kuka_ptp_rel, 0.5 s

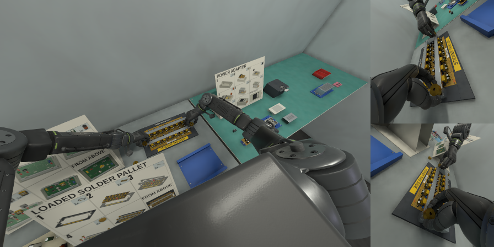R joints 31 37 -37 68 84 -70 -79, 507 -242 849, 1 0 -100, 14 99 0, 22, tips 12 21 105, 20 56 105, 6 56 105, -8 34 55, -18 32 50. L joints 86 22 -141 86 22 -2 70, 494 63 849, 0 0 -100, -45 89 0, 24, tips 12 -21 104, 20 -58 105, 5 -57 105, -8 -35 47, -18 -35 43. Torso joints 840. Base. Camera 120 -30 1498, 52 -23 -83, -40 -92 0

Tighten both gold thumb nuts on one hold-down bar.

R: PTP_REL {A1 -6.51, A2 3.00, A3 2.50, A4 9.06, A5 -6.14, A6 11.23, A7 20.28}
R: GRIP(4.8)
R: SET_thumb({thumb_x 0.8, thumb_y 13.4, thumb_z -3.4})
R: SET_index({index_x -0.1, index_y -8.5, index_z -1.5})
R: SET_middle({middle_x 0.2, middle_y -7.6, middle_z -1.5})
R: SET_ring({ring_x 0.0, ring_y -0.1, ring_z -3.1})
R: SET_little({little_x 1.2, little_y 0.7, little_z -2.8})
L: PTP_REL {A1 -15.14, A2 1.42, A3 21.19, A4 8.37, A5 -2.19, A6 -52.71, A7 32.03}
L: GRIP(33.8)
L: SET_thumb({thumb_x 0.0, thumb_y 3.7, thumb_z 0.0})
L: SET_index({index_x 0.0, index_y -3.2, index_z 0.2})
L: SET_middle({middle_x 0.0, middle_y -4.7, middle_z 0.0})
L: SET_ring({ring_x -0.2, ring_y 1.0, ring_z 6.8})
L: SET_little({little_x -0.4, little_y 1.4, little_z 5.7})
SET_torso({t1 0.9})
